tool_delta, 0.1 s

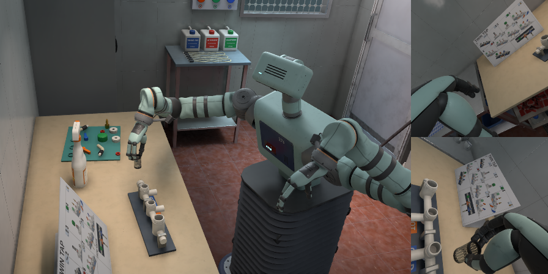R -170 782 1182, 1 100 0, -50 1 -87, 18, tips 13 23 104, 20 54 105, 6 53 105. L 279 643 817, 1 100 0, 86 -1 52, 81, tips 13 10 103, 18 -89 104, 3 -90 105. Base. Camera 973, 4 50 86, 100 -8 0

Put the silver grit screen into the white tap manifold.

R521514501500500509485t501515496i499493498m500493497 L499500500 B500500500
